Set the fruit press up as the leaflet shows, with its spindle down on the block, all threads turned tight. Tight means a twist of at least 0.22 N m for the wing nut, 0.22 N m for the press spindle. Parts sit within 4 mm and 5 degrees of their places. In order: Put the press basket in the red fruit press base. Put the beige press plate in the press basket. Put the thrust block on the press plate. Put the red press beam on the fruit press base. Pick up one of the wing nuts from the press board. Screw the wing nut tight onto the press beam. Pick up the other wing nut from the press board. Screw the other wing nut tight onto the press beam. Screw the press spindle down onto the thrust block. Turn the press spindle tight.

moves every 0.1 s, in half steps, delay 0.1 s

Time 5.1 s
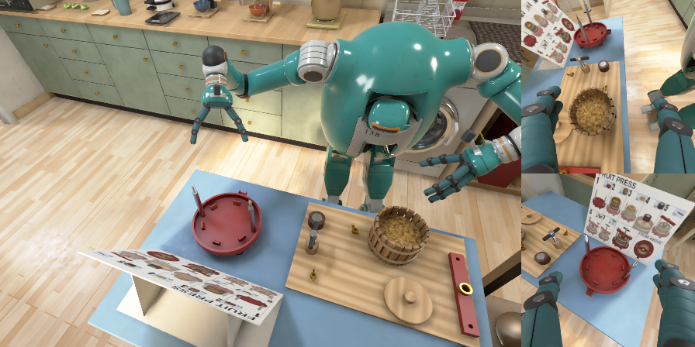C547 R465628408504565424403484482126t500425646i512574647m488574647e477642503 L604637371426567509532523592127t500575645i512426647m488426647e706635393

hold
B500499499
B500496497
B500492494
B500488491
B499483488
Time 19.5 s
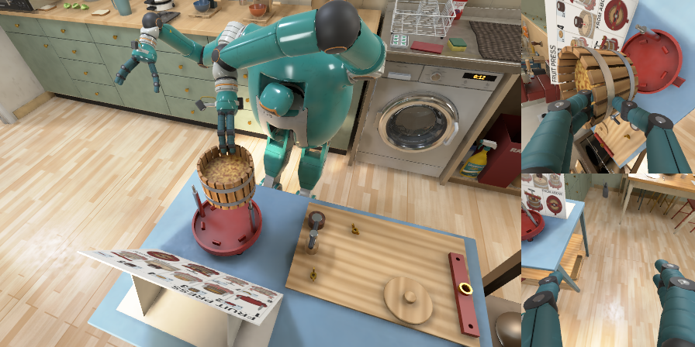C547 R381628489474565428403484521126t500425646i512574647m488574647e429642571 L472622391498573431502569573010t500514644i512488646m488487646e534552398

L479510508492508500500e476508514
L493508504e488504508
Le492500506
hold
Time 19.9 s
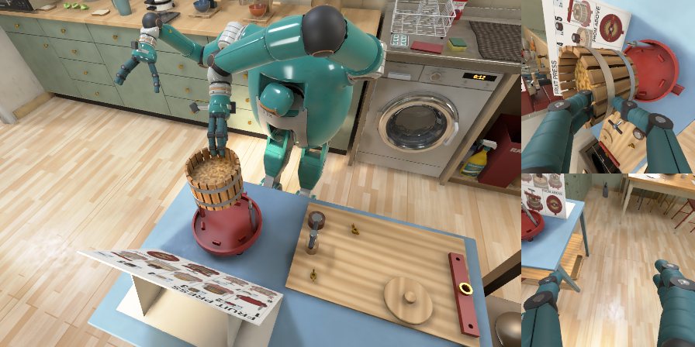C547 R381628489474565428403484521126t500425646i512574647m488574647e429642571 L466626392494571429508571570010t500514644i512488646m488486646e529555400

hold
L500494503493500502500
hold
hold
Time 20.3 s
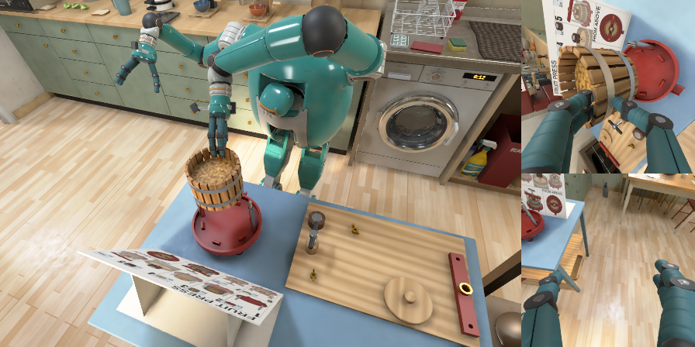C547 R381628489474565428403484521126t500425646i512574647m488574647e429642571 L466626392494570429508571570010t500514644i512488646m488487646e529555400

L503506500
L503518497
L501534499
L501546501
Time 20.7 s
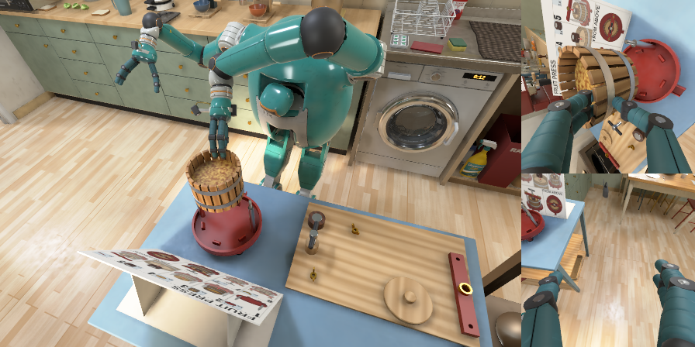C547 R381628489474565428403484521126t500425646i512574647m488574647e429642571 L467628392494570429508571570010t500514644i512488646m488487646e528556399

L503564503
L501572501
L501576501
L500570503
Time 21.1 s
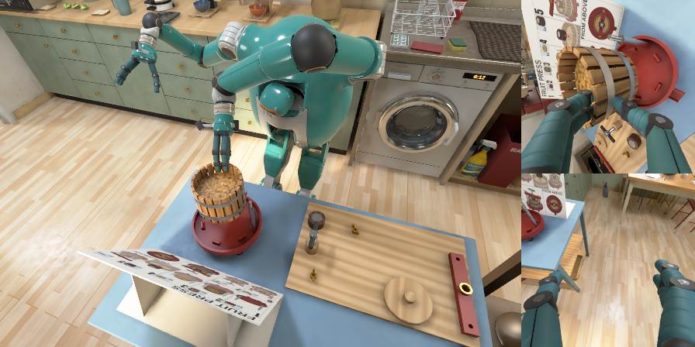C547 R381628489474565428403484521126t500425646i512574647m488574647e429642571 L467642391494570429508572569010t500514644i512488646m488487646e524564398

L500560503494500503500
L501550501
L501538501t500479491m500523488
L502530504
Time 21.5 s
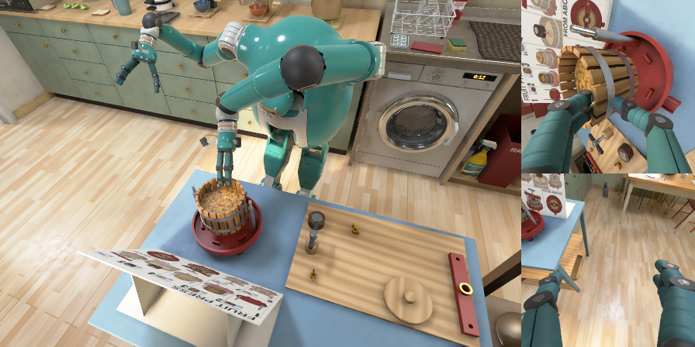C547 R381628489474565428403484521126t500425646i512574647m488574647e429642571 L466657391493569428507572569010t500514644i512488646m488487646e519573397

L500514503
hold
hold
hold
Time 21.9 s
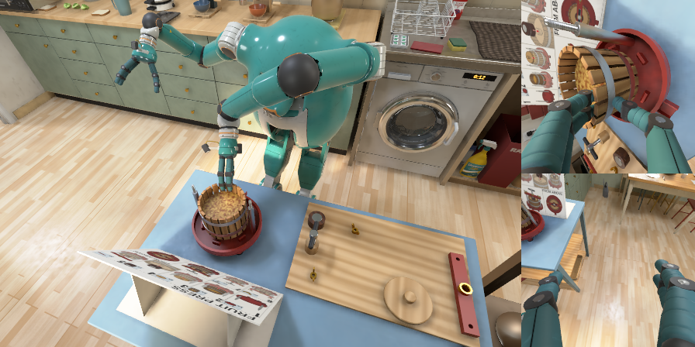C547 R381628489474565428403484521126t500425646i512574647m488574647e429642571 L466662391493569428507572569010t500515644i512488646m488487646e518577397

hold
L500508506496500499500
L500520508
L502524507
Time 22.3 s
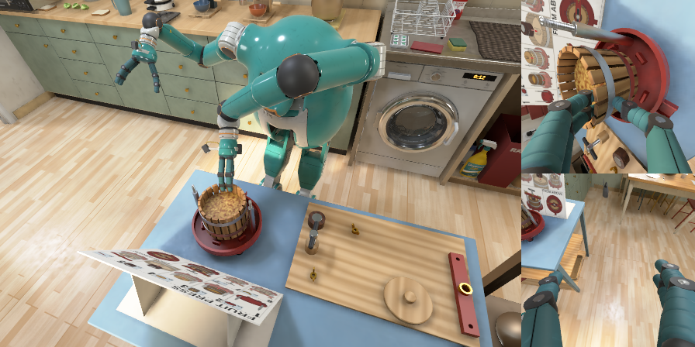C547 R381628489474565428403484521126t500425646i512574647m488574647e429642571 L467664392494570429507572569010t500515644i512488646m488487646e518577397

L500518503497500500500
L500510503
hold
hold
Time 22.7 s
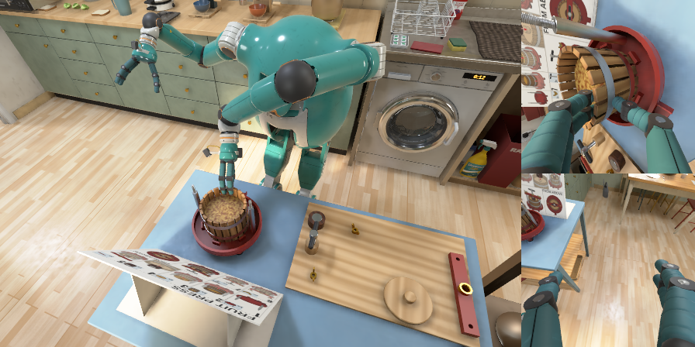C547 R381628489474565428403484521126t500425646i512574647m488574647e429642571 L467667392494570429508571570010t500514644i512488646m488487647e516581398

L500504500500500500500t500484494i500515493m500518491
Lt500495498i500505498m500506497
L500504500t500501500i500499500m500499500
Lt500503500i500498500m500499500
Lt500504501i500498500m500498500
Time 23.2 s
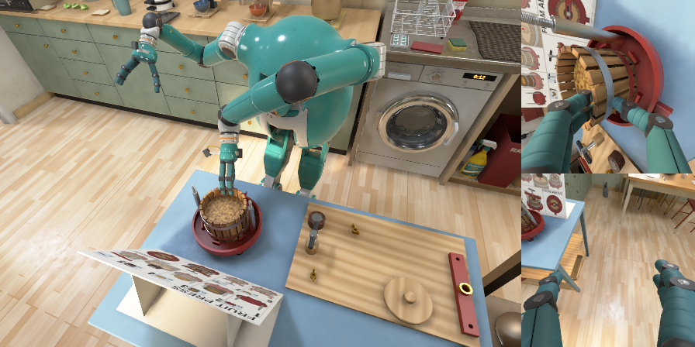C547 R381628489474565428403484521126t500425646i512574647m488574647e429642571 L467668392494571430508570571013t500514644i512486647m488484647e517581397

Lt500505500i500497499m500497499
Lt500508501i500493499m500493499
Lt500508501i500494500m500495500
Lt500503501
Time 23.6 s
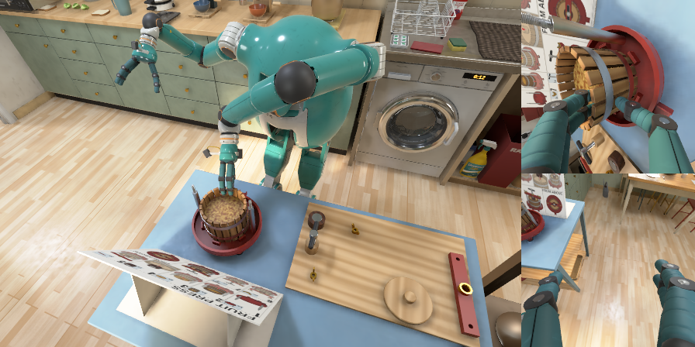C547 R381628489474565428403484521126t500425646i512574647m488574647e429642571 L466668392494570429508571570022t500520644i512482646m488481646e516581397

L500488500
L500466500
L501442499t500509500i500490500m500491500
L503424497i500489500m500490500e524442501
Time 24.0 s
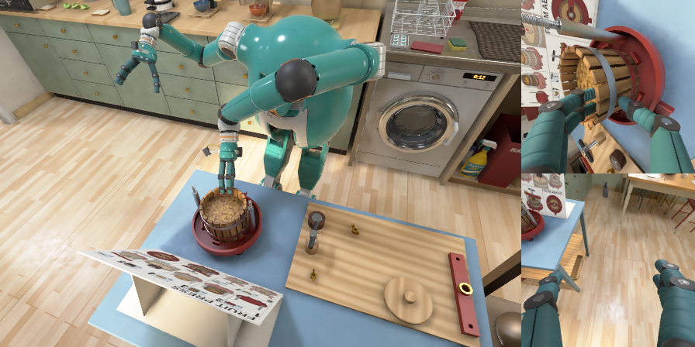C547 R381628489474565428403484521126t500425646i512574647m488574647e429642571 L466663392494570429508571570029t500523645i512478646m488478647e518576397

L511412491502496504500t500508500e538432494
L523404484506494508500i500496500
L543410474509490514500
L558416464512486519500
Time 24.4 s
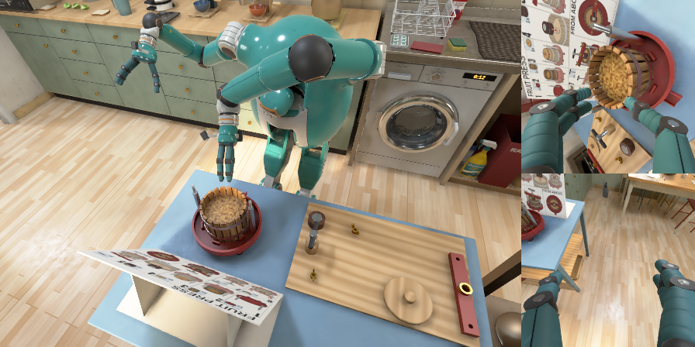C547 R381628489474565428403484521126t500425646i512574647m488574647e429642571 L470644389493572431502569572048t500533645i512468646m488468647e531562394

L571436457515482522500
L579456451516480523500
L580474449518480525500
L580486449518480525500e632500470
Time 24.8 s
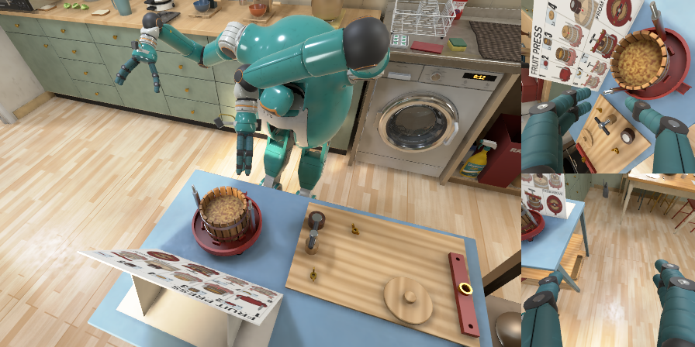C547 R381628489474565428403484521126t500425646i512574647m488574647e429642571 L486632380488578438481559578048t500533645i512468646m488468647e558557384

L582492448519478523500e630508481
L583498449521476522500e631518488
L583502449519476521500e627522498
L586500446518476519500e623522511
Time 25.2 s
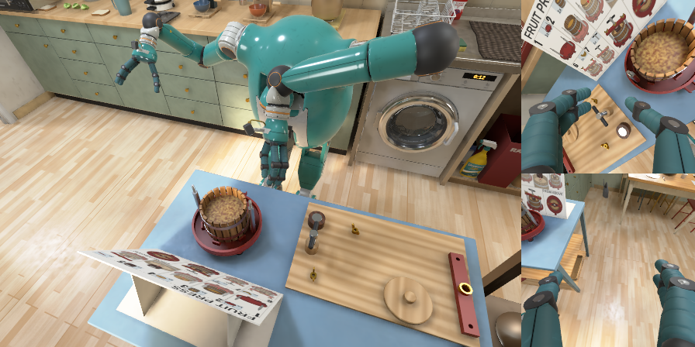C547 R381628489474565428403484521126t500425646i512574647m488574647e429642571 L504630369483584448458542581048t500533645i512468646m488468647e587560382

L587500445518474519500
L589498443516472518500
L591500443516472515500
L591498443517470514500
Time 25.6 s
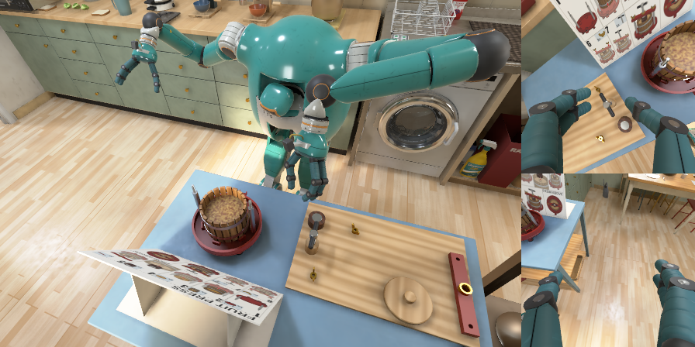C547 R381628489474565428403484521126t500425646i512574647m488574647e429642571 L521631358480587455441526576048t500533645i512468646m488468647e606565385

L591498443516470512500
L593498442513470509500
L593498442513468507500
L593498442512466505500
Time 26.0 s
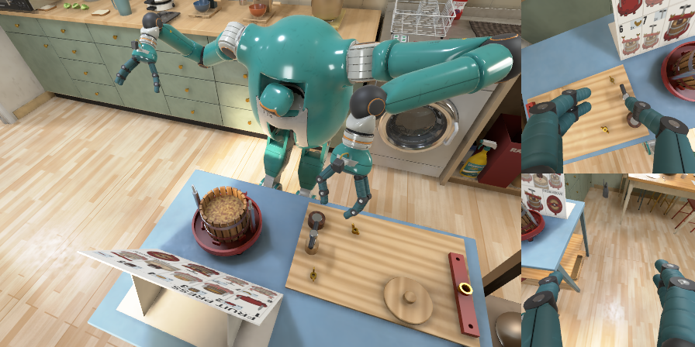C547 R381628489474565428403484521126t500425646i512574647m488574647e429642571 L544630344481590461421509561048t500533645i512468646m488468647e625571395

L590498442507466504500
L590502442506466503500
L590512442507468501500e515504514
L589526446506468500500e509502508
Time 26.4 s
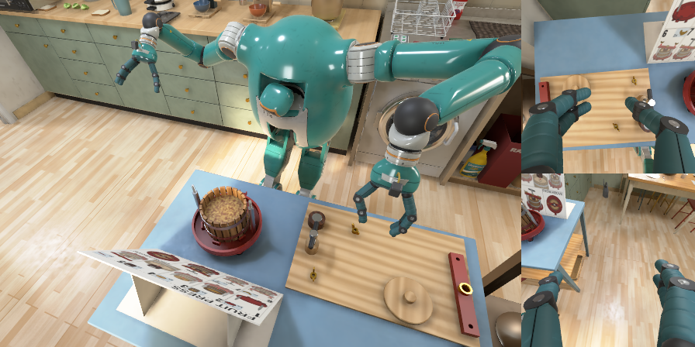C547 R381628489474565428403484521126t500425646i512574647m488574647e429642571 L562630333487592463409503542048t500533645i512468646m488468647e630573399

L580542449503470500500
L571564457501472501500
L558582464501478501500
L546590472501484501500
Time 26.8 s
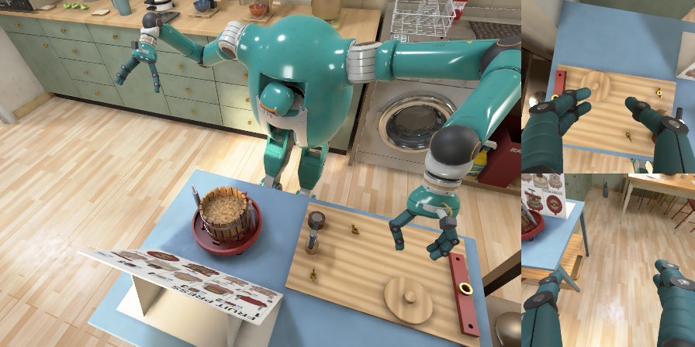C547 R381628489474565428403484521126t500425646i512574647m488574647e429642571 L581642321494593465402501518048t500533645i512468646m488468647e631576398

L532592481500488500500
L522590488500492500500
L512580492500496500500
L507568498500498500500e484512482
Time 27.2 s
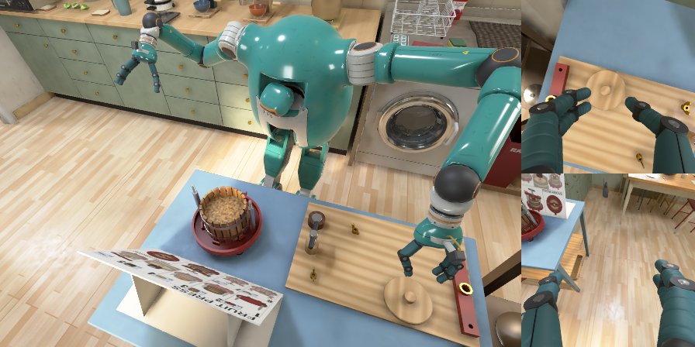C547 R381628489474565428403484521126t500425646i512574647m488574647e429642571 L587659317496594466401500511048t500533645i512468646m488468647e629579395

L504554498e487506482
L501542499
L500532500500498500500
hold
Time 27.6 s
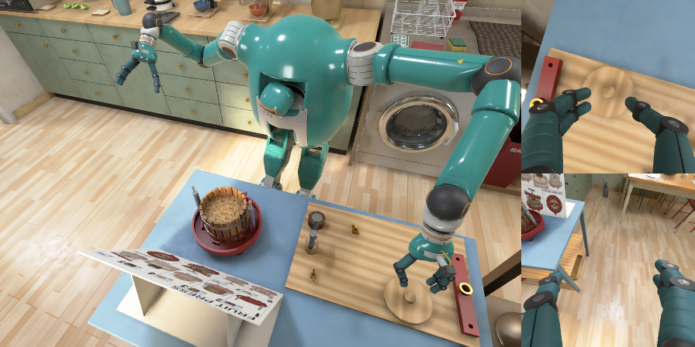C547 R381628489474565428403484521126t500425646i512574647m488574647e429642571 L588673316497594466401500510048t500533645i512468646m488468647e625582391

L500502500
hold
hold
hold
L497516494t500496500i500505500m500505500
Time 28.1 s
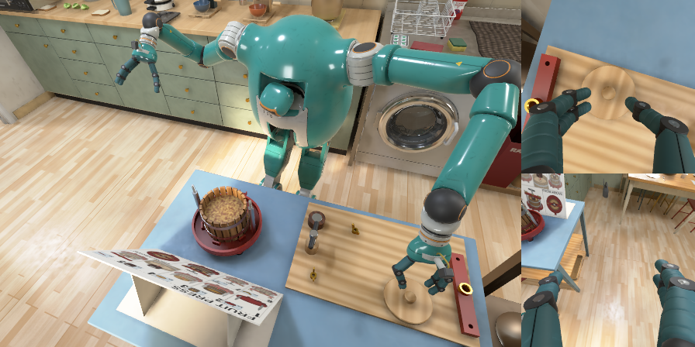C547 R381628489474565428403484521126t500425646i512574647m488574647e429642571 L588674316497594465400500509048t500533645i512468646m488468647e625582391

L495534487
L495546490t500496500m500505500
L498544496t500496500i500505500m500505500
L501536499t500499500i500501500m500501500
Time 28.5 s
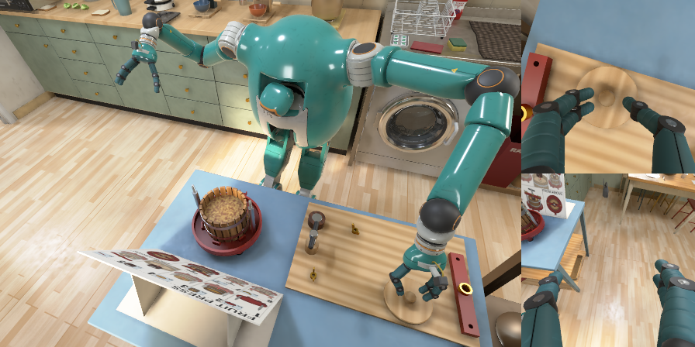C547 R381628489474565428403484521126t500425646i512574647m488574647e429642571 L588683314497594466400500509038t500528645i512473646m488474647e621585387

L500526500t500493498i500505499m500506498
L500514500t500498500i500502500m500501500
Lt500495499i500504499m500505499
L500500500t500501501i500500501m500499501
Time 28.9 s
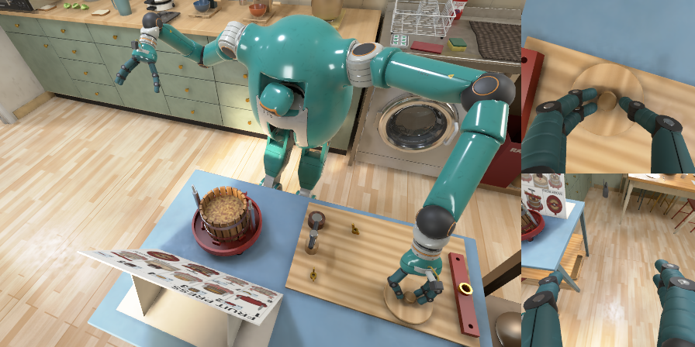C547 R381628489474565428403484521126t500425646i512574647m488574647e429642571 L588686314497594465400500509029t500523644i512477646m488478646e620587386

hold
hold
Lm500497501
L500502500
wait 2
Lt500492500i500506499m500504500
Lt500491500i500506500
Lt500495500m500505500
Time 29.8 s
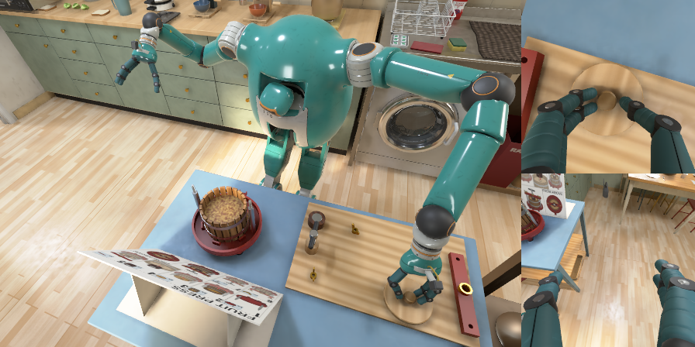C547 R381628489474565428403484521126t500425646i512574647m488574647e429642571 L588686314497594465400500509029t500523645i512477647m488478646e620587386

Lt500501500i500505500m500505500
Li500500499m500505500
Lm500505500
L499504499t500488496i500508497m500506498
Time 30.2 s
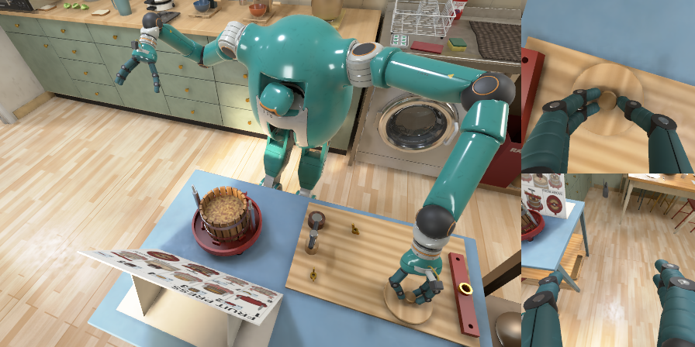C547 R381628489474565428403484521126t500425646i512574647m488574647e429642571 L588686314497594465400501509024t500522646i512481646m488482647e620587386

Lt500477490i500517494m500513494
Lt500470485i500522491m500520491
Lt500472486i500522491
hold
Lt500474487
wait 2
L500480500
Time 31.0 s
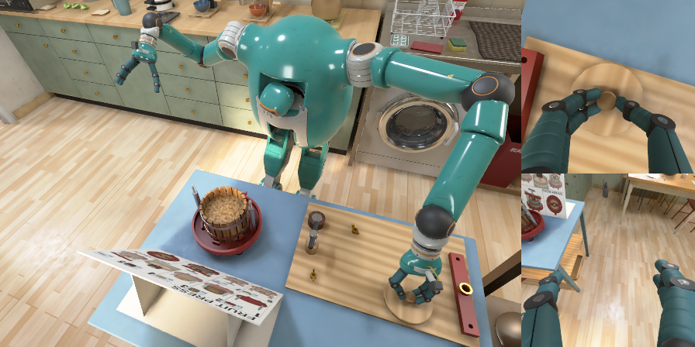C547 R381628489474565428403484521126t500425646i512574647m488574647e429642571 L588686314497594465400500509018t500518645i512482646m488483645e620587386

L500454500
L499428499t500476489i500521492m500517494
L497412500t500479491i500519494m500515495
L493400502501502501500t500477489i500521492m500517494
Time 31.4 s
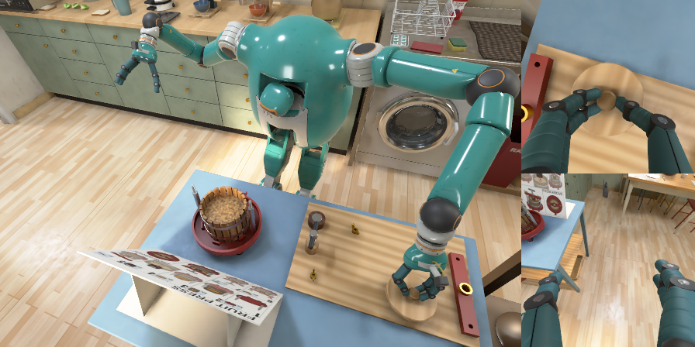C547 R381628489474565428403484521126t500425646i512574647m488574647e429642571 L588675314497594465400500509018t500517645i512482646m488483646e624582390

L490394502t500474487i500523490m500519492
L485390505501502499500t500475488e511472521
L481390509501502499500t500476488i500522490m500518492e508472518
L474392514500504500500t500477489i500522491e505476515
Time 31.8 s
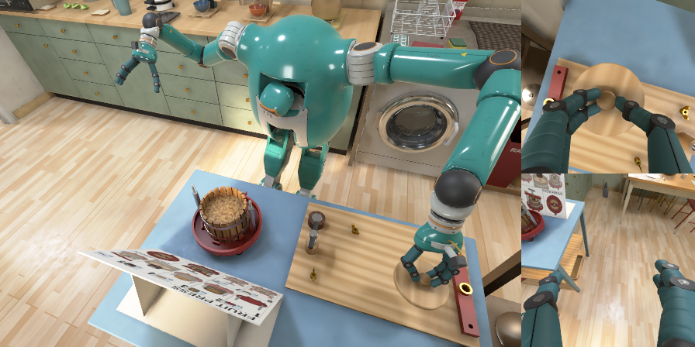C547 R381628489474565428403484521126t500425646i512574647m488574647e429642571 L586655315496594466401500511018t500517645i512482646m488483646e627577394

L467396515500504500500
L455404521501506499500
L442410527501506499500
L428428536503508500500m500517493
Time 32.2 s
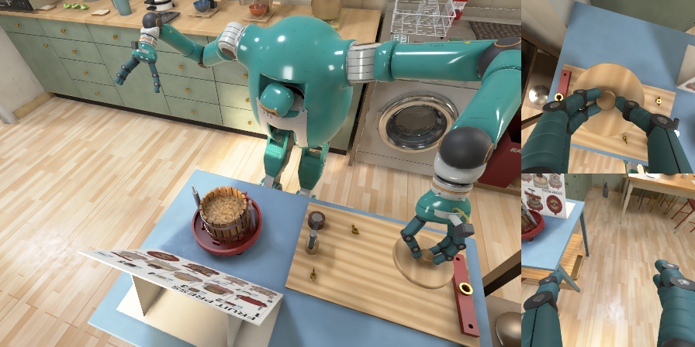C547 R381628489474565428403484521126t500425646i512574647m488574647e429642571 L577629320495594466401500515018t500517645i512482646m488483646e627572397

L418446541501510501500
L408468546500512500500
L404486550500512500500e462480479
L403498551503512500500e457480476
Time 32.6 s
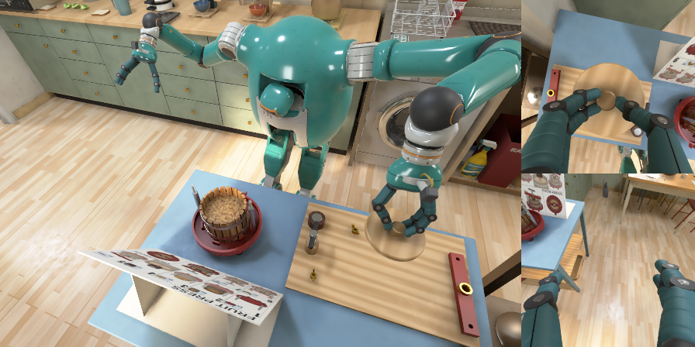C547 R381628489474565428403484521126t500425646i512574647m488574647e429642571 L558619330493594467403500522018t500517645i512482646m488483646e621568393

L403500551501512501500e451478476
L403502551501514501500
L401500550500514500500
L401500550500512500500
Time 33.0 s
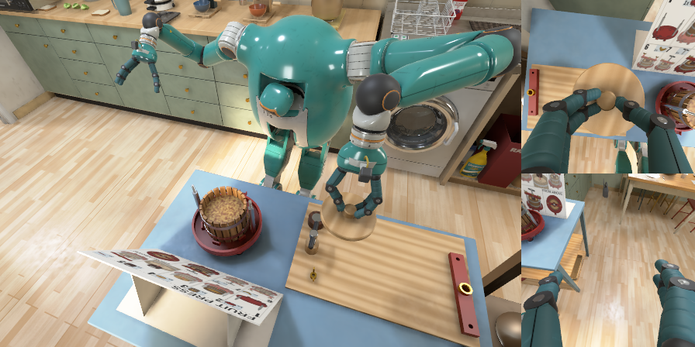C547 R381628489474565428403484521126t500425646i512574647m488574647e429642571 L539619339490594469405500530018t500517645i512482646m488483646e613564389

L401500553501512501500e431478480
L403498551501512501500
L403496551500512500500
L403498551499512501500
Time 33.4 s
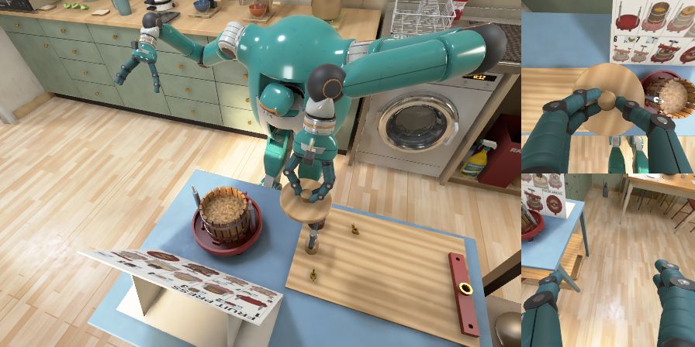C547 R381628489474565428403484521126t500425646i512574647m488574647e429642571 L515619352487595470408500540018t500517645i512482646m488483646e593559383

L403498551500512503500e420486491
L401498550500514503500e415484497
L403502551499514501500
L406516551500512500500
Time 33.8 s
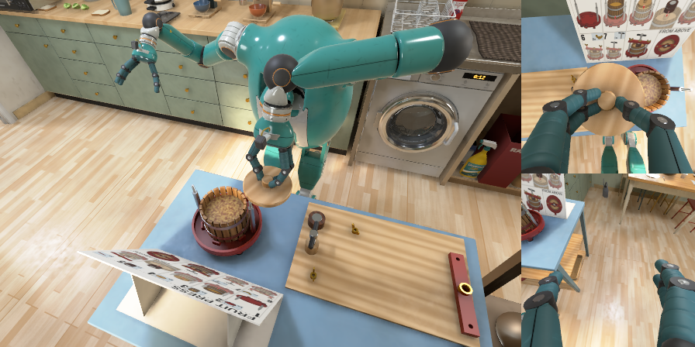C547 R381628489474565428403484521126t500425646i512574647m488574647e429642571 L496619362484594471412499548018t500517645i512482646m488483646e579557382

L408528548500512500500
L417550542499510501500t500478490i500522490
L429566538499508501500e425526501
L449576529500506503500e439528501
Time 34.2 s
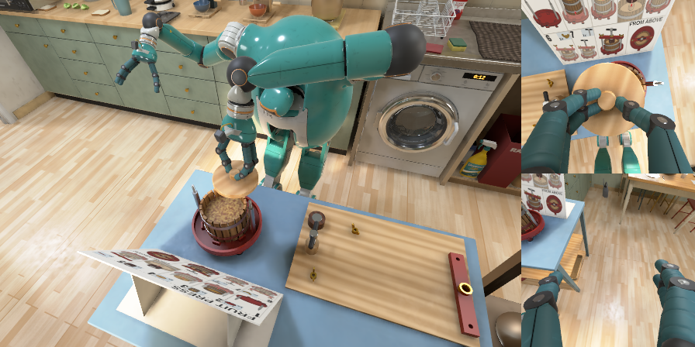C547 R381628489474565428403484521126t500425646i512574647m488574647e429642571 L474627374481594472417500556018t500517645i512482646m488483646e556561382

L467576518500506503500
L482572511
L490562507
L496548504
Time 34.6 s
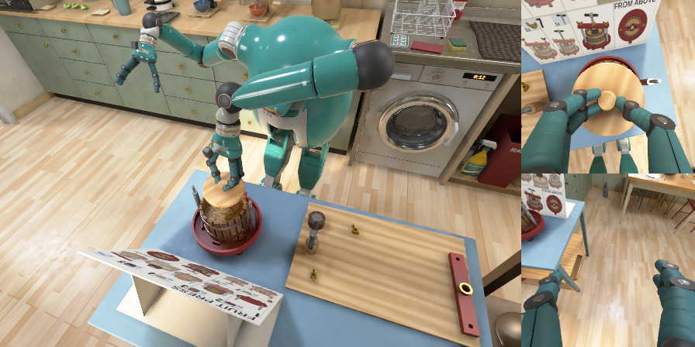C547 R381628489474565428403484521126t500425646i512574647m488574647e429642571 L467642377480594473419499558018t500518645i512482646m488483646e550566382

L499536501
L500520500
hold
hold
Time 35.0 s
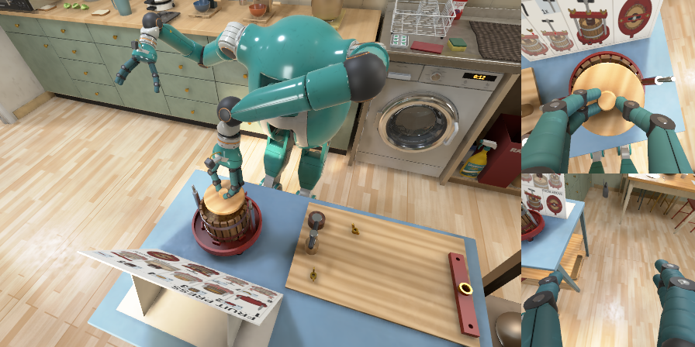C547 R381628489474565428403484521126t500425646i512574647m488574647e429642571 L466650378480594473419499558018t500518645i512482646m488483646e547570381

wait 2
L494506495497500494500
L487514491494500492500
L487522491496500493500
L493526493496500496500
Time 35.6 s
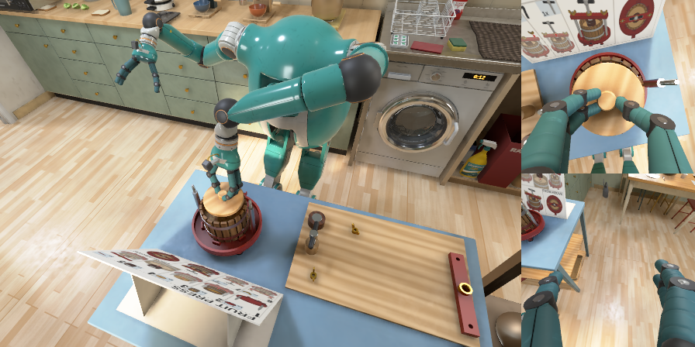C547 R381628489474565428403484521126t500425646i512574647m488574647e429642571 L465652376483594471419503558018t500518645i512482646m488483646e544571381

L497534497
L500540500
L501536501i500523489
L501526501
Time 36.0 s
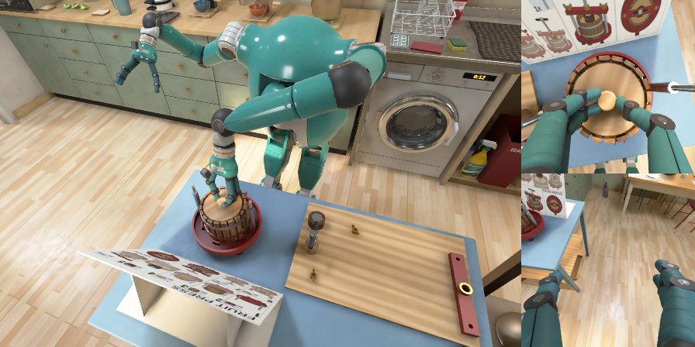C547 R381628489474565428403484521126t500425646i512574647m488574647e429642571 L464660375484594469419506558018t500518645i512482646m488483646e541577381

L500512500
L500504500
hold
hold
Lt500488496i500512496m500508497
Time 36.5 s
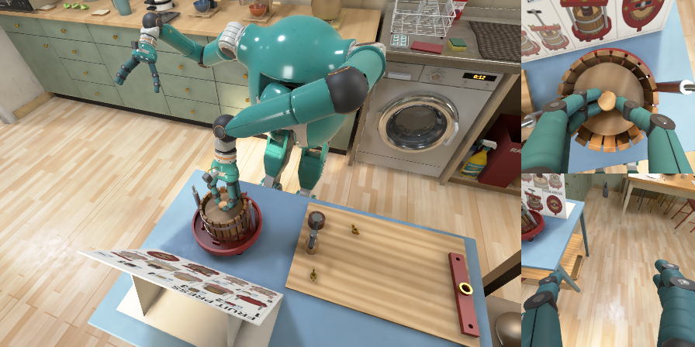C547 R381628489474565428403484521126t500425646i512574647m488574647e429642571 L464663375484594469419506558021t500519645i512481647m488483646e540577381

Lt500501500i500501500m500501500
Lt500501500i500499500m500499500
L500500500t500502500i500498500m500497500
Lt500502500i500498500
hold
L500496500
L500478500
L500458500t500504500i500496500m500496500e509472505
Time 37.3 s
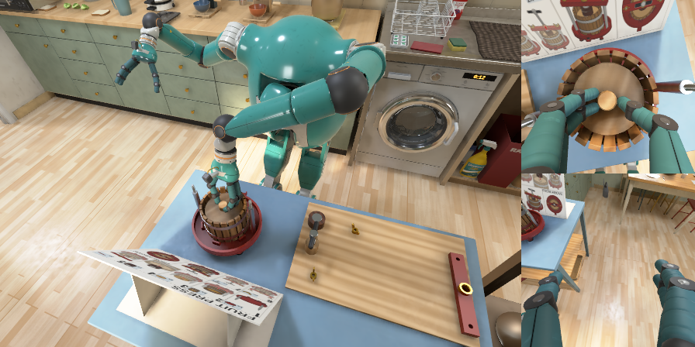C547 R381628489474565428403484521126t500425646i512574647m488574647e429642571 L464662376484594469419506558025t500522645i512479647m488480646e541576381

L504442493499500501500t500513500i500488500m500487500e516462507
L511436483497498503500t500520500i500480500m500479500
L523440464492494509500t500520500i500480500m500480500
L535450448488490513500m500486500
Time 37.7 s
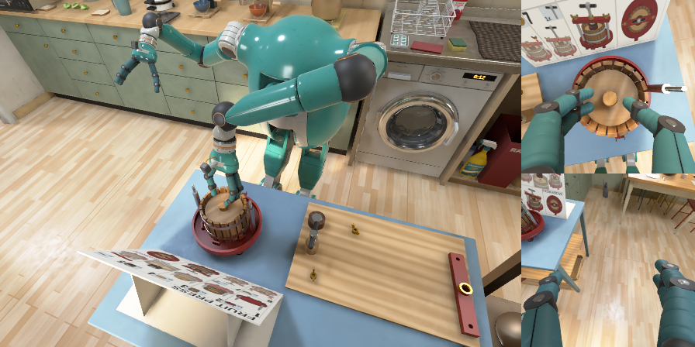C547 R381628489474565428403484521126t500425646i512574647m488574647e429642571 L466649373483593467418505557055t500537645i512465647m488465647e547569381

L547462432484488518500
L555476420481486520500
L558490415481484523500
L559498413480486525500e580510485
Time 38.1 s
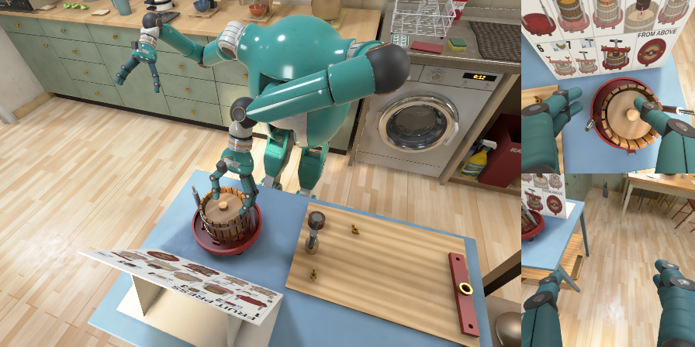C547 R381628489474565428403484521126t500425646i512574647m488574647e429642571 L476642357474585453413500549074t500546645i512455647m488455646e563566378

L562502416481486526500e580516487
L565504421482484525500e580520490
L570504434487484523500e579524494
L575504449492482520500e579520500
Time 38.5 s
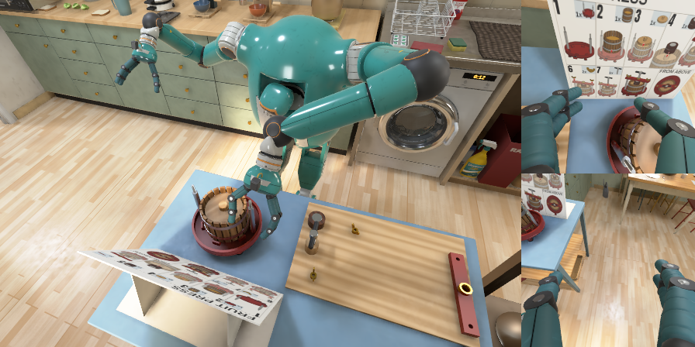C547 R381628489474565428403484521126t500425646i512574647m488574647e429642571 L490642339465572439409489539074t500546645i512455647m488455646e581571376

L577500473499482516500e575512507
L576500500507482510500e567502513
L576496530516480504500e559490519
L574494553523478496500e550482522
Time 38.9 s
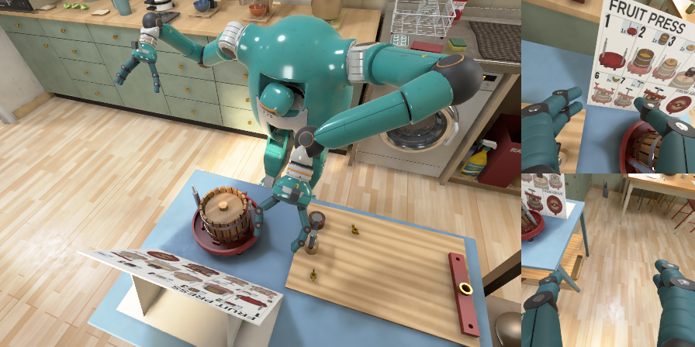C547 R381628489474565428403484521126t500425646i512574647m488574647e429642571 L505642334466568436406479528074t500546645i512455647m488455646e593572378

L568494571525478491500e536474523
L559496580526478486500
L555504584526480484500
L551514586528480482500
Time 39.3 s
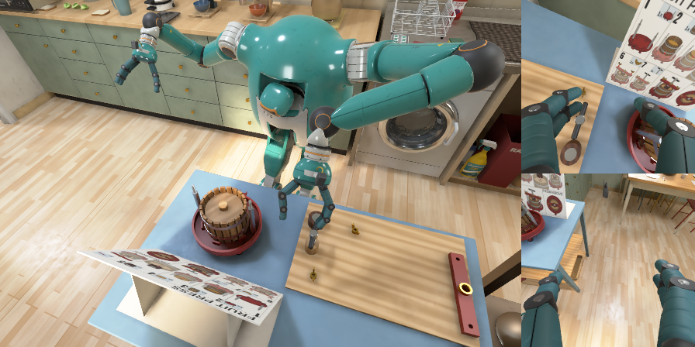C547 R381628489474565428403484521126t500425646i512574647m488574647e429642571 L522641351481582446402482506074t500546645i512455647m488455646e603567383

L550530585525480482500
L545546578523482484500e486500495
L540564565519484485500e478508488
L531576551515488487500e472520480
